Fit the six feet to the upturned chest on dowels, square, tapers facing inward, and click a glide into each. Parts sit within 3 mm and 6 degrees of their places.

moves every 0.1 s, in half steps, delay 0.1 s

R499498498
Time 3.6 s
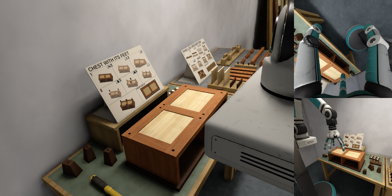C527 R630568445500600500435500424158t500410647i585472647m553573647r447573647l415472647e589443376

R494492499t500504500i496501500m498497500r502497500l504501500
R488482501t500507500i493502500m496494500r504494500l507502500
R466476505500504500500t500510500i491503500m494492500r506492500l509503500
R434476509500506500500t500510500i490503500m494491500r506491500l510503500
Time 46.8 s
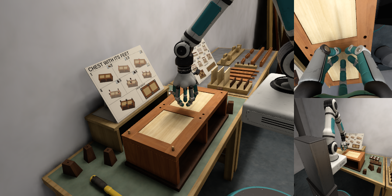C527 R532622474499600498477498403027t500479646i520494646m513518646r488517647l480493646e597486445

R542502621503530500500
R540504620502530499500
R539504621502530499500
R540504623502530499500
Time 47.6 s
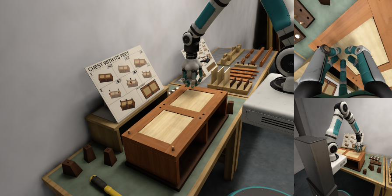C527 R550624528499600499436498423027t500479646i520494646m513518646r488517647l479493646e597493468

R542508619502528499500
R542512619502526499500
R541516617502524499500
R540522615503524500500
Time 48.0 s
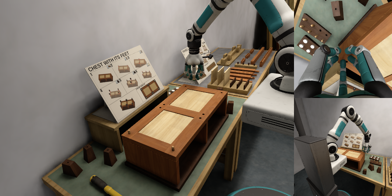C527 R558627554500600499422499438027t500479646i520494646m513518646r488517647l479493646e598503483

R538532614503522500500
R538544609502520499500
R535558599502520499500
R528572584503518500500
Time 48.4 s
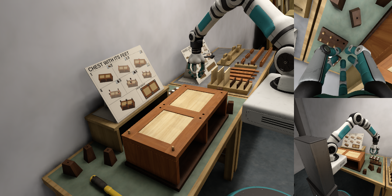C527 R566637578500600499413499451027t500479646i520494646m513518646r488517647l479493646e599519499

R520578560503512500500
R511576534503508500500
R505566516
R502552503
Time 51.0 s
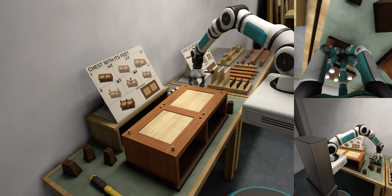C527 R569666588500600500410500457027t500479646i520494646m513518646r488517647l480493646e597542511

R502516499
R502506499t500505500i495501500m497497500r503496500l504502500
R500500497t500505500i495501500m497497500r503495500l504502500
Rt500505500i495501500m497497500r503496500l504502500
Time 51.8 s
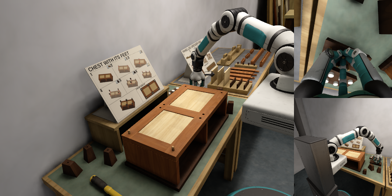C527 R569668588500600500410500457008t500489647i512496648m508511647r493509648l488496647e597543511

Rt500500499i499500499m497496500l506502499
Rm499499499l508503501
Rt500505498i493502496m497496497r505493496l506502497
Rt500509496i486505493m494492494r508489494l511504492
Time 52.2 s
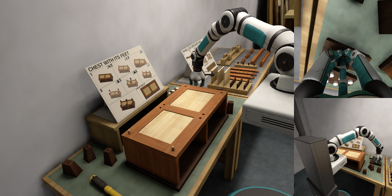C527 R569668588500600500410500457008t500488647i512496648m507510648r493510647l490497650e597543512

Rt500510496i485505492m492490493r509488493l513504489
R502494499t500508496
R502488499
R502480499
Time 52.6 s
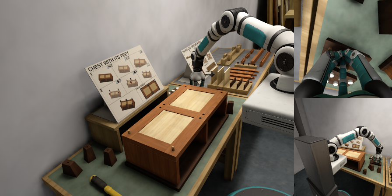C527 R569668588500600500410500457005t500490647i510497648m507509647r494509648l491497648e597543511

R499474498
R500472497
R500474497
R502482499
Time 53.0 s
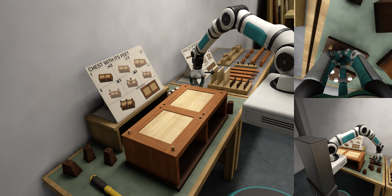C527 R569663588500600500410500457005t500490647i510497648m507509647r494509648l491497647e598539510

R502492499
hold
hold
R499484496
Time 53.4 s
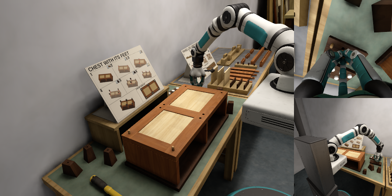C527 R569661588500600500410500457005t500490647i510497648m507509647r494509648l491497647e598538510

R497468492
R488444481500496500500
R482426466497494500500
R471412449498492501500t500508495i486505491m493489492r509488491l513504491
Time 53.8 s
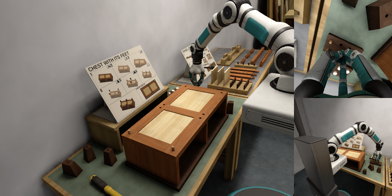C527 R567650584500600500411499455005t500490647i510497648m507509647r494509648l491497647e597529506

R463412435498490501500i485506491l514504491
R456414425498488501500t500509495m492488492r510487491
R454418422497486500500t500510494i483506489m491488491r510486490l516505489
R451422419496486501500t500511494i482507489m491487491r511486490l517505489
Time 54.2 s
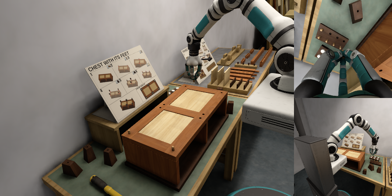C527 R556629566499600499416498446005t500490646i510497648m507509647r494508648l491497647e596512493

R452428416497488502500m491487490r511486489
R452434416497490502500
R454442419498492501500
R461462432498494501500
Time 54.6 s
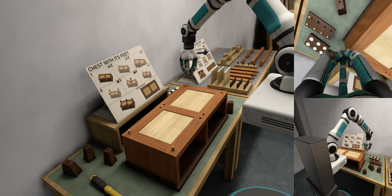C527 R546616548498600498420497440005t500490647i510497648m507509646r494508648l491497647e595501479

R470484447
R481510469
R492526486
R499526496
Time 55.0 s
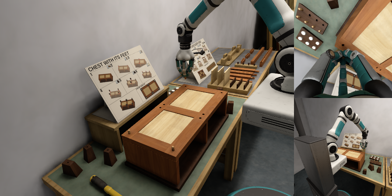C527 R542619542498600497420496440005t500490647i510497648m507509646r494508648l491497647e593499476

R502518499
R503510500
R503506500
hold
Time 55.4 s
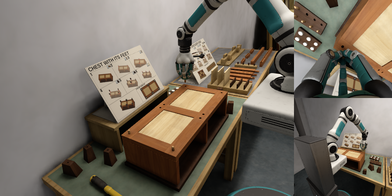C527 R542621543498600497420496440005t500490647i510497648m507509646r494508648l491497647e593500477

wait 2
R503500498
hold
R502498499
hold
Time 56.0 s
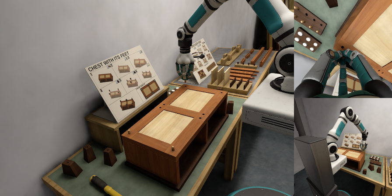C527 R542622542498600497420496440005t500490647i510497648m507509646r494508648l491497647e593500477

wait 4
R503500500
hold
R504498499
hold
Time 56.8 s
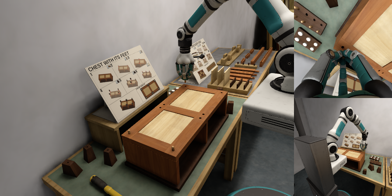C527 R542622543498600497420496440005t500490647i510497648m507509646r494508648l491497647e593500477

hold
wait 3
R502518499499500498500
R502534499498500497500
R501530502
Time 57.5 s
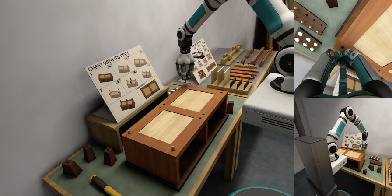C527 R542625542499600496420497440005t500490647i510497648m507509646r494508648l491497647e591502479

R501514502t501511494i481507488r511487490l516505490
R502506499
R503506498
R502508499
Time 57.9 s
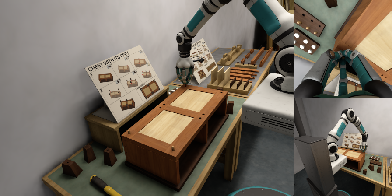C527 R542628543499600496420497440005t500490647i510497648m507509646r494508648l491497647e590503480

R502508499
R502506499
hold
hold
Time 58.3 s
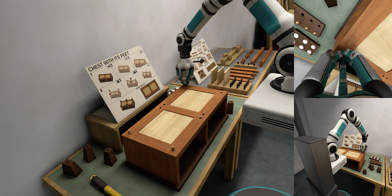C527 R542629543499600496420497440004t500491647i510497648m507509646r494508648l491497647e590504480

R503512498t501517489i473510479m486480483r517479482l524508482
R503520498t501524482i464512467m480472472r522471470l534511470
R503524498t501525481m480472471r523471469l534511469
R503528498t501524482i464512467
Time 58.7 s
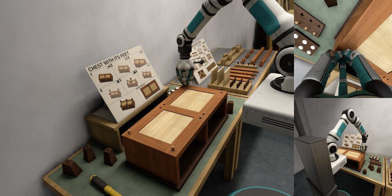C527 R542632543499600496420497440003t500492646i509497647m507508646r495508647l492498646e590505481

R502530499t501524482
R503530498i464511468m479472471r522469468
R503528498
R503530498
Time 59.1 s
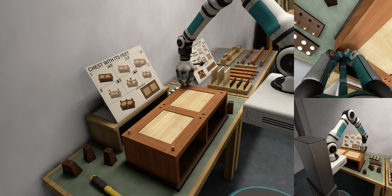C527 R542633543499600496420497440003t500492646i509497647m507508646r494508647l492498646e589506482

hold
R502528499
R502518499
R503506498
R503500498
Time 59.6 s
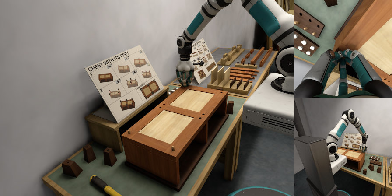C527 R542633543499600496420497440003t500492646i509497647m506508646r494508647l492497646e589506482

R503496498
R502494499
Rt500522484i467511472m481474475r521472472l531510473
Rt500518487i471510477m484478480r518476477l527509478
Rt500521485i468511474m482476477r520473474l530509475
Rt500523483i465511470m480473473r521471470l532510471
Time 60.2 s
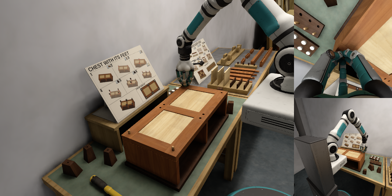C527 R542632543499600496420497440004t500491646i509497647m507508646r494508647l491497647e589505482

Rt500525481i464512467m479472471r522470468l534511469
Rt500519487i471509478m484478480r518476478l527509479
Rt500507496i489504494m494492494r507491494l510503494
Rt500499500i501500500m500501500r500501500l499500500
hold
Rt500499499m500500499r500500499l500500499
Ri500500499m500500499r500500499l500500499
Rt500498499i502499499m502502499r499502499l498499499
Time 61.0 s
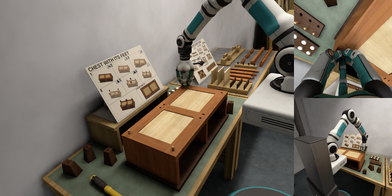C527 R542632543499600496420497440009t500488646i512496648m508511646r493510648l489496647e590505481

Rt500493500i507498499m504505500r496506499l493498499
Rt500490500i510497498m506508499r494508498l491497499
Rt500493500i507498499m503505500r496505499l493498500
Rt500497501i503499500m501502501r498502500l496499501
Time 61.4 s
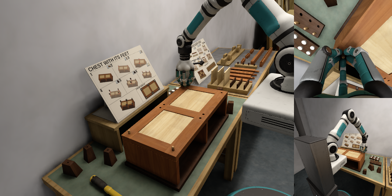C527 R542632543499600496420497440024t500480646i519494646m512516645r488516646l482494646e590505481

hold
R502498499t500499501i501500501m500501501r499501501l498499501
R503486498t500499500i501500500
R503474500
R509466508
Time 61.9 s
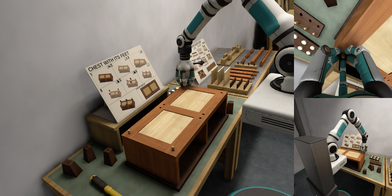C527 R542630543499600496420497440026t500479647i520494647m512517647r488517647l480493647e590504480

R517466522
R531482547502502499500
R543504567502504499500
R554522582503504500500
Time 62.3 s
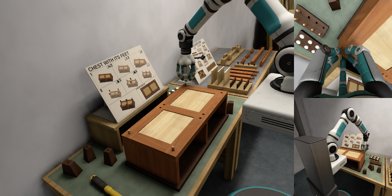C527 R548626552500600497419498441027t500479647i520494647m512518647r487517647l479493647e593505484

R559534591503506500500
R560540593503506500500
R560544590503506500500
R559548588504506499500
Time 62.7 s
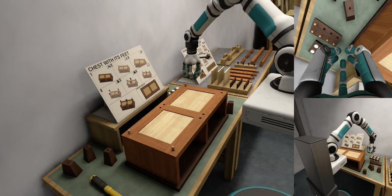C527 R559633570499600498417498444027t500479647i520494647m512518647r487517647l479493647e597516496

R557552585503506498500
R553554580503504498500
R547556572503504500500
R535556553
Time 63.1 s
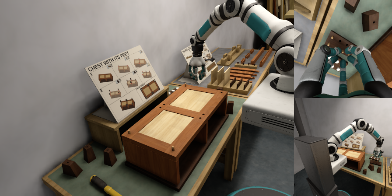C527 R572647591500600499415499448027t500479647i520494647m512518647r487517647l479493647e600532508

R523552533503502500500
R509542516
R504534505
R502524499
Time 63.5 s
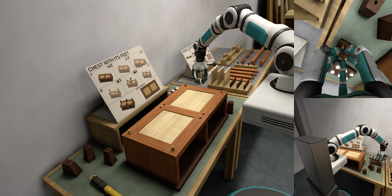C527 R575657596500600499414500448027t500479647i520494647m512518647r487517647l479493647e601542513

R500516497
hold
hold
hold
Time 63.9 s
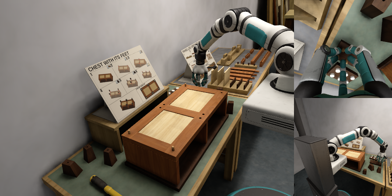C527 R575660596500600500414500448027t500479647i520494647m512518647r487517647l479493647e601543513

hold
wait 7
R498510497
R498524497
R500532497
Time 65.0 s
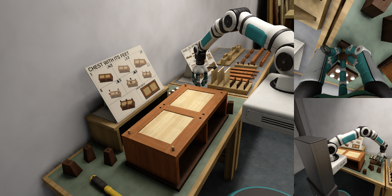C527 R575662596500600500414500448027t500479647i520494647m512518647r487517647l479493647e601545513

R500528497t500502500i498500500m499498500r501498500l503501500
R500522497t500505500i495501500m497495500r503496500l506502500
R500514497t500505500
R502506499t500505500i495502500m497495500r503496500l506502499
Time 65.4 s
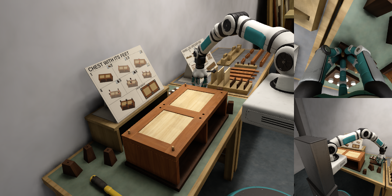C527 R575668596500600500414500448020t500483647i517494647m510515647r489515647l483494647e600549514

Rt500505500i495502500m496495499r503495500l506502499
Rt500505500i495502500m496495500r503495500l506502500
R500498497t500505500i495502500m496495500r504495500l505502500
Rt500505500i494502500m497495500r504495500l505502500
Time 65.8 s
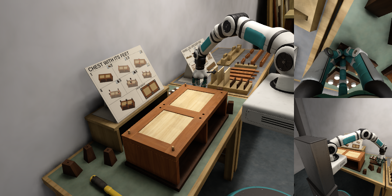C527 R575668596500600500414500448010t500487647i513496647m507510647r492511647l488496647e600549514

Rt500502499i494502499m499499499r504495499l505502500
Rt500502499i497501499m498497498r505494501l503501499
Rt500506497i492502495m494492495r505493495l509503495
Rt500510494i487504491m491487491r509488490l514504490
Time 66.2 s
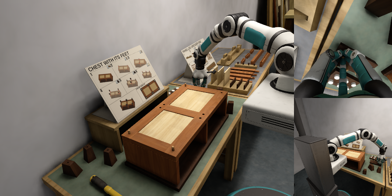C527 R575668596500600500414500448007t500488647i511496648m507510648r493509650l490497649e600549514

Rt500513493i483506489m489484489r511485485l517506488
R502492499
R502486499i484505490l516505489
R500480497r511486488
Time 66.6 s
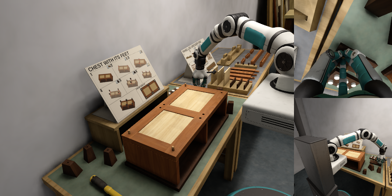C527 R575667596500600500414500448004t500490647i510497647m506509648r494508647l491497647e601548514

R500474497t500511493
R499470498
R500472497
R500482497
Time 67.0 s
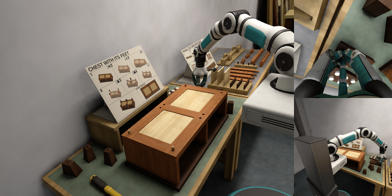C527 R575662596500600500414500448004t500490647i510497647m506509647r494508647l491497647e601544513

hold
hold
R502486496
R503470490500498500500
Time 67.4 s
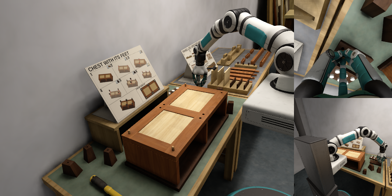C527 R575660595500600500414500448004t500490646i510497647m506509647r494508647l491497647e601543513

R504448472
R506434448499496498500
R509426426499494498500
R511426409499494498500
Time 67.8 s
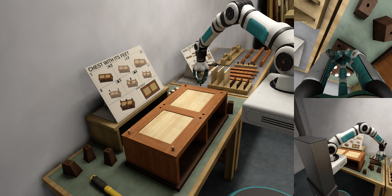C527 R576649588500600500416500446004t500490646i510497647m506508647r494508647l491497647e602526506

R512430400497492500500
R513436395497492500500
R515442394496492498500t500511494l516504490
R514444392496490498500
